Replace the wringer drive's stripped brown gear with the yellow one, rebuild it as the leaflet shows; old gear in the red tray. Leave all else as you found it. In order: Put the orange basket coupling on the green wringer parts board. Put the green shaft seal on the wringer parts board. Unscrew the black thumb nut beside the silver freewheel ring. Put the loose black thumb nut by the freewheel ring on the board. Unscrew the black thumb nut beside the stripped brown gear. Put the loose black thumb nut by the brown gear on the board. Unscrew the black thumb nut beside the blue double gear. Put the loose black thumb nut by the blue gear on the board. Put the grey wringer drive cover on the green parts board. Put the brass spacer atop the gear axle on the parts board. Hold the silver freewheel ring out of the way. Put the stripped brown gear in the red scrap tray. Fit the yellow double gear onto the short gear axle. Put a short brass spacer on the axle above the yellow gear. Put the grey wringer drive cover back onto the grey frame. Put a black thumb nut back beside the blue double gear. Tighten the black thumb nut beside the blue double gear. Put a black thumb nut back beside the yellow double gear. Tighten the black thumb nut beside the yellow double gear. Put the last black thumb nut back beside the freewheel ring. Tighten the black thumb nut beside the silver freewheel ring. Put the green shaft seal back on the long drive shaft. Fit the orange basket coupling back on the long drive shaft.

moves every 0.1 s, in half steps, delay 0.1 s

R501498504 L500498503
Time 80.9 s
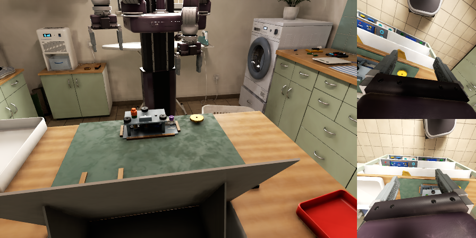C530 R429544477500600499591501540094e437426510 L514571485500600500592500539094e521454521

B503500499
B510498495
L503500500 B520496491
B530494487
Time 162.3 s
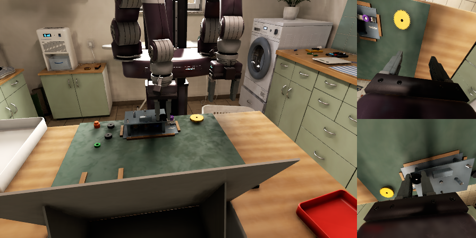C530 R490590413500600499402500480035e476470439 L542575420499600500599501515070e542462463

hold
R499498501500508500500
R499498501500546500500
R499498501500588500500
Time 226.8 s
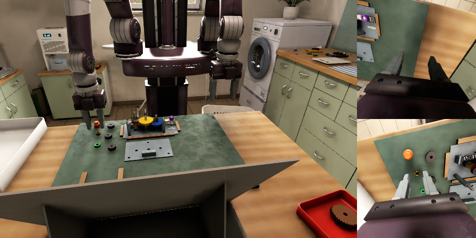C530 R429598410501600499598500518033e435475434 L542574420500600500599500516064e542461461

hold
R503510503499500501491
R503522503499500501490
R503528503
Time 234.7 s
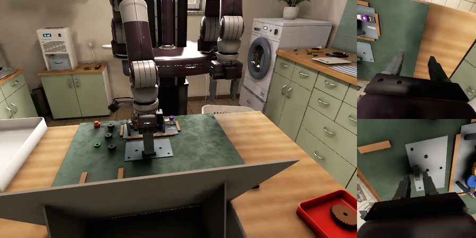C530 R481598379499600499482500598033e468487423 L542575420500600500599500516064e542461461

R496522504
R496526504
R500524503
R500518503
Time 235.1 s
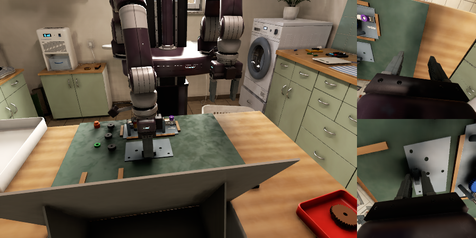C530 R480603380500600499482501598026e468491421 L542574420500600500599500516064e542461461

R500508503500500500500
hold
hold
R500498500500500500473
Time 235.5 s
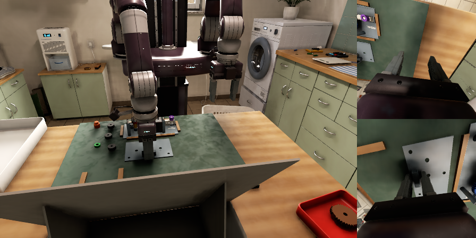C530 R480604380500600499482501598026e468492421 L542575420500600500599500516064e542461461

hold
hold
hold
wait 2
R500478503
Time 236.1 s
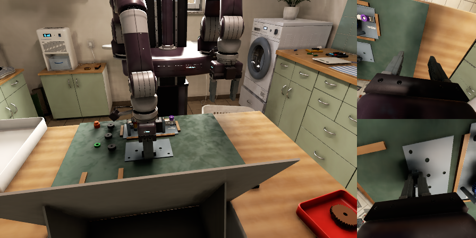C530 R480604379500600499482501598013e468492421 L542575420500600500599500516064e542461461

R500456503
R500434506
R498424510
R494420527
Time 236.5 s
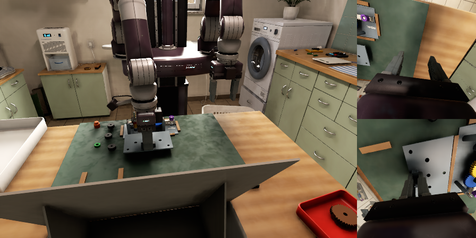C530 R480592380500600499482501598013e467483425 L542575420500600500599500516064e542461461

R492424545
R489440566
R487458584
R483468593
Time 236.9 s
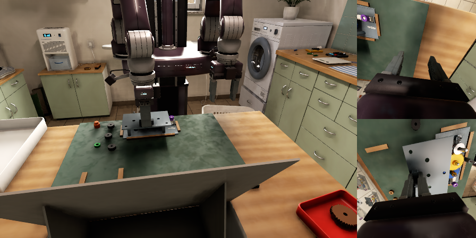C530 R478580391500600498482502598013e465472434 L542575420500600500599500516064e542461461

R483474593
R487488579
R491502559
R494510532
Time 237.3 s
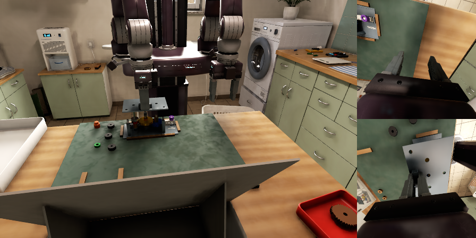C530 R475577409500600499482501598013e462463448 L542574420500600500599500516064e542461461

R497514511501502499500
R500510503
R500504503500500500500
R500502503
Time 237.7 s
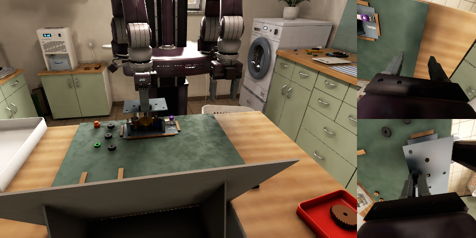C530 R475579410501600500483500598013e462463447 L542575420500600500599500516064e542461461

hold
hold
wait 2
R497512503
R497524503
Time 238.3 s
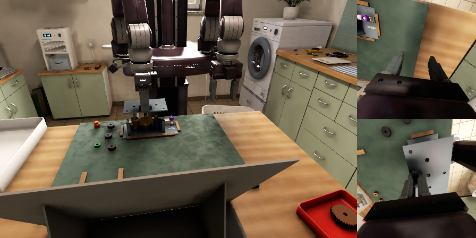C530 R475580410501600499482501598013e462464446 L542575420500600500599500516064e542461461

R498522504501500499500
R500514503
R500514503
R500516503
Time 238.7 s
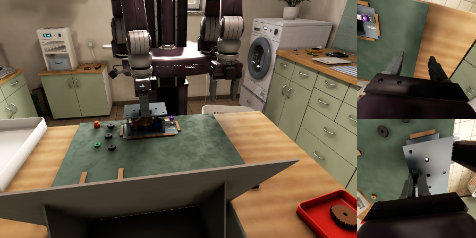C530 R475585410501600500482500598013e463467443 L542575420500600500599500516064e542461461

R500516500
R500514500
hold
R500500503
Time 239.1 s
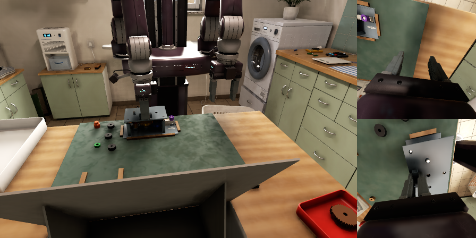C530 R475588410501600500482500598013e464469441 L542574420500600500599500516064e542461461

hold
hold
R500508503
R499518501
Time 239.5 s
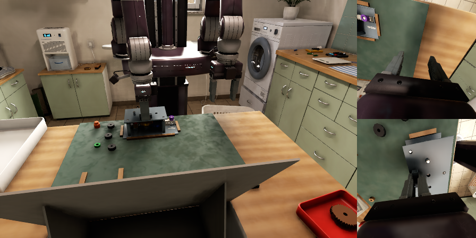C530 R475588410501600500482500598013e464469441 L542574420500600500599500516064e542461461

R500514500
hold
hold
hold
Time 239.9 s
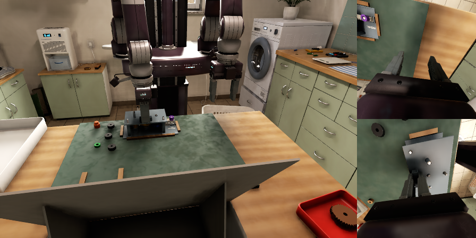C530 R475591410501600500482500598013e465471439 L542574420500600500599500516064e542461461

R500502503499500499514
hold
hold
R500500503
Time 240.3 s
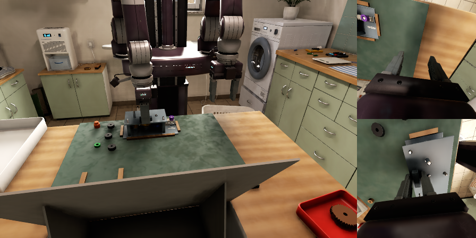C530 R475591410501600499482501598027e464471439 L542575420500600500599500516064e542461461

R500490503
R500472503
R497458500500498500500
R492454497500494500500
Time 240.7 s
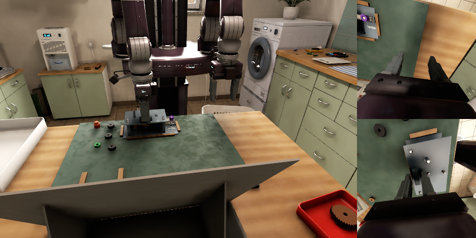C530 R474586410501600499482501598027e463467442 L542575420500600500599500516064e542461461

R478466482500482500505
R455490462500464500500
R437508444500450500504
R428514441500444500500
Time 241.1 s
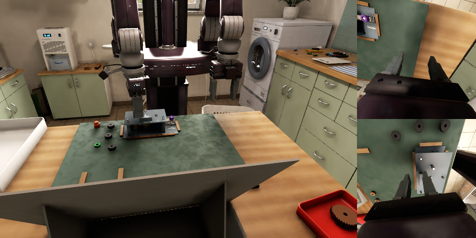C530 R466583403501600500459501591036e458467440 L542574420500600500599500516064e542461461

R428524441499440501504
R432538445497440503500
R444548456497448503500
R461554468497460503500
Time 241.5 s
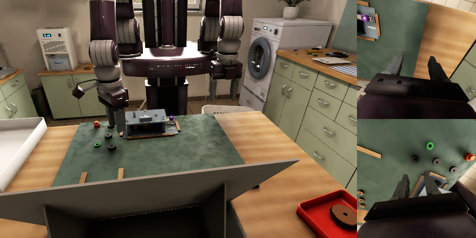C530 R453589392501600500428500569040e452473433 L542574420500600500599500516064e542461461

R477546480497474503500
R491530492
R499514501497498500503
R501506504
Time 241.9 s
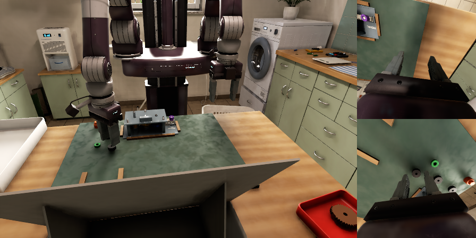C530 R449598388500600499418501557040e449481426 L542575420500600500599500516064e542461461

R501502504
hold
hold
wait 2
R500510500501500501492
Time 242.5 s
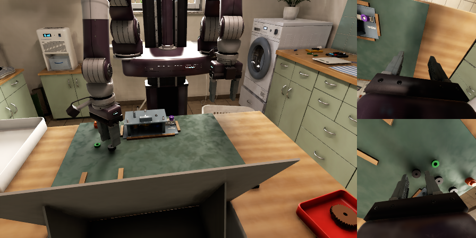C530 R449598388500600499418501557043e449482426 L542575420500600500599500516064e542461461

R500524500501500501491
R500528500
R501526501
R501516501
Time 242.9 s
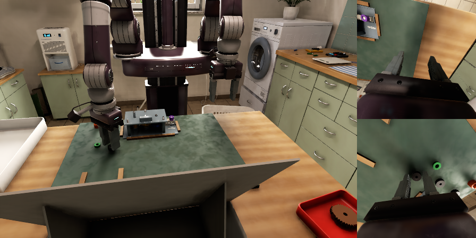C530 R449602388500600500418500557034e449485423 L542574420500600500599500516064e542461461

R500508503
hold
hold
R501498501500500500466
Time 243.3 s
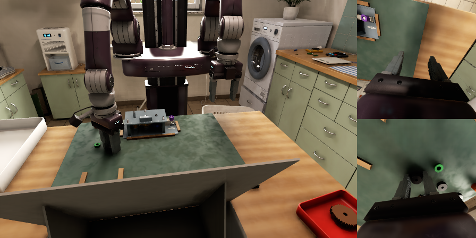C530 R449605388500600500418500557034e449487422 L542574420500600500599500516064e542461461

hold
hold
hold
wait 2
R505474506500490500500
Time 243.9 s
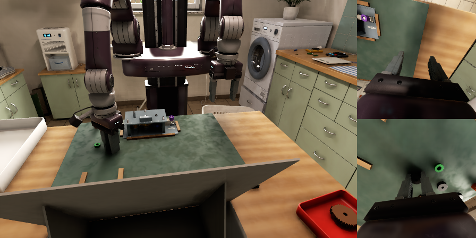C530 R449605388500600500418500557024e449487422 L542574420500600500599500516064e542461461

R514450509500478500500
R534434523500468500500
R555430537500462500500
R568430544501460499500
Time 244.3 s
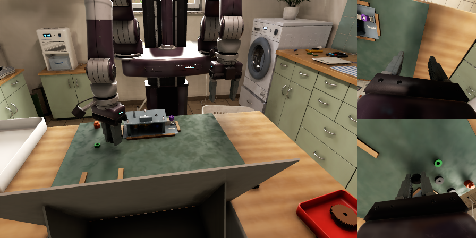C530 R452597390500600499411500545024e451480427 L542575420500600500599500516064e542461461

R574436547501460499500
R579454550501460499500
R586472554503460500500
R589482557503460500500
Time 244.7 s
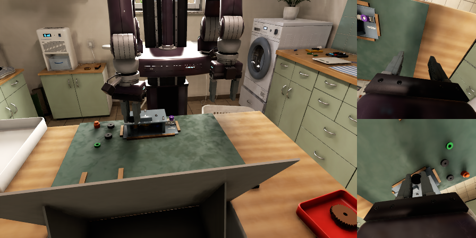C530 R468584399499600498401500517024e460469438 L542574420500600500599500516064e542461461

R589486557503460497500
R577498550503466497500
R557510537501474499500
R531516520500486497500
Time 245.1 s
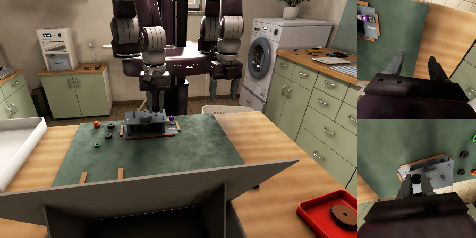C530 R488582411499600500401499487024e471467446 L542574420500600500599500516064e542461461

R511514509
R500510503
R499506501500500500500
hold
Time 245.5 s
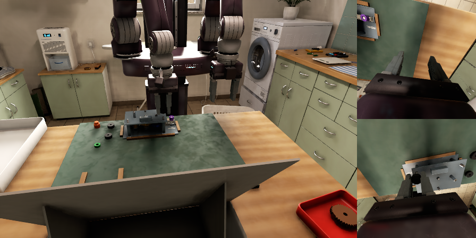C530 R490585413500600500401500483024e472468445 L542575420500600500599500516064e542461461

hold
hold
R499500501
hold
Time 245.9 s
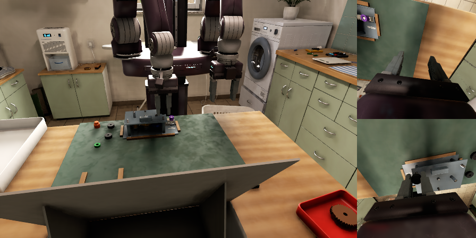C530 R490585413500600500402500483024e472468445 L542575420500600500599500516064e542461461

hold
R500498503
hold
R500498503500498500500
R499504501500488500500
R497508500499478499500
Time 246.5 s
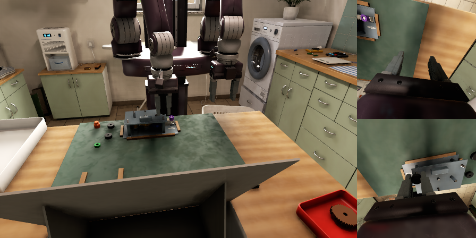C530 R490585413500600500402500481024e472468445 L542574420500600500599500516064e542461461

R499510501499484499500
R499510501
R500516503
R500518503
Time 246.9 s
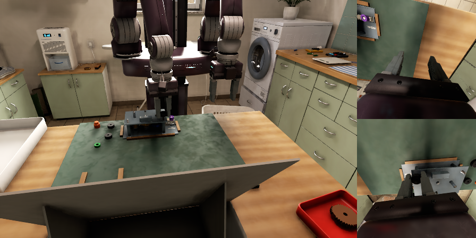C530 R490588413500600500404500472024e473470443 L542574420500600500599500516064e542461461

R500510500
R499502501
hold
hold
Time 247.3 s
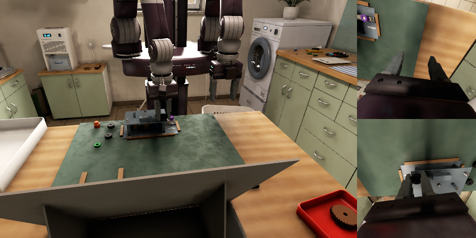C530 R490590413500600500404500472024e473471442 L542574420500600500599500516064e542461461

R500500500500546500504
R500500500500592500500
R500500500497610500500
R500500500499610501500
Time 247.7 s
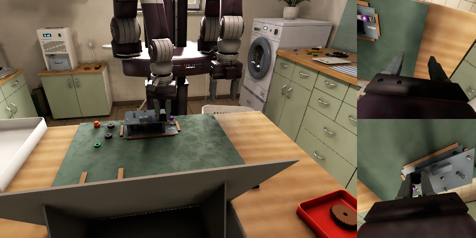C530 R490590413500600499401500515025e473472442 L542574420500600500599500516064e542461461

R501500501500610500500
R501500501500610500500
R501500501500612500500
R501500501500612500500
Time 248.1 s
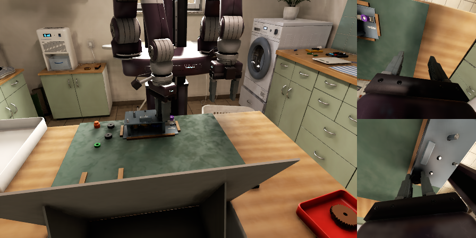C530 R490590413500600499444501583025e474471442 L542574420500600500599500516064e542461461

R500500500500610500500
R500500500499610499500
R500500500499612499500
R500500500500610500500
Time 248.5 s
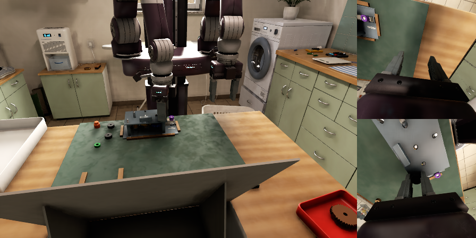C530 R490590413500600499523501597025e474472442 L542574420500600500599500516064e542461461

R500500500500610500500
R500500500499610499500
R500500500499612499500
R500500500500612500500
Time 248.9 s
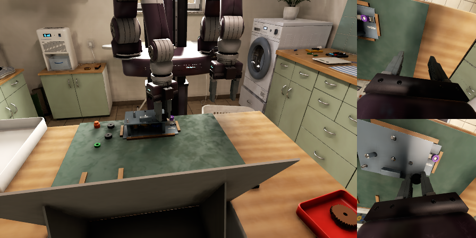C530 R490590413500600499587500549025e474472442 L542574420500600500599500516064e542461461

R500500500500610500500
R500500500499610499500
R500500500499612499500
R500500500500612500500
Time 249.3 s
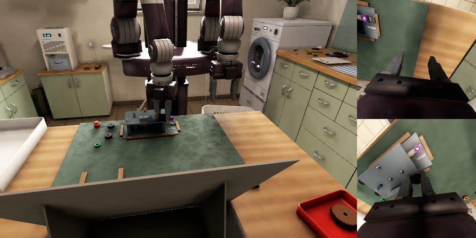C530 R490590413500600499595500468025e474472442 L542574420500600500599500516064e542461461

R500500500500610500500
R500500500499610499500
R500500500497610500500
R500500500500612500500
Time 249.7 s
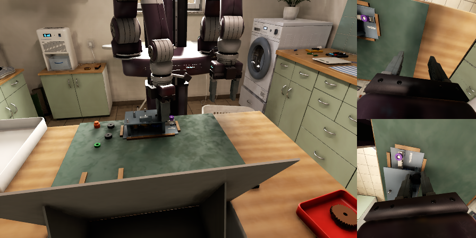C530 R490590413500600499531499405025e474472442 L542574420500600500599500516064e542461461

R500500500500612500500
R499500501500610500500
R499500501499610499500
R499500501500604500510
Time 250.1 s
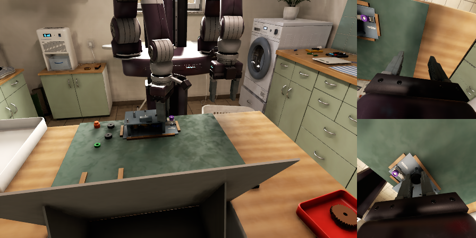C530 R490590413500600499461500408025e474472442 L542574420500600500599500516064e542461461

R499500501500566500507
hold
R500498503
R500498503500492500500
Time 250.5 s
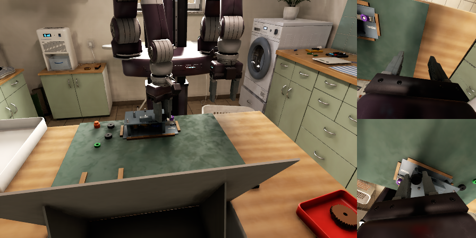C530 R490590413500600499428500430032e474472442 L542575420500600500599500516064e542461461

R500498503500454500500
R499498501500412500500
R499498501500392500500
R500498503500390500500
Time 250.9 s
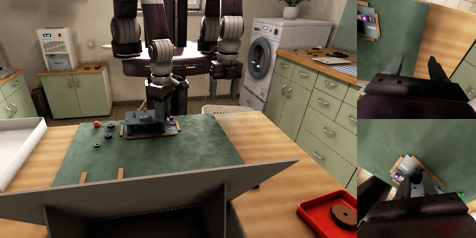C530 R490590413500600499475500403032e473472442 L542574420500600500599500516064e542461461

R500498503500390500500
R499500501500388500500
R499500501500390500500
R500498503500390500500
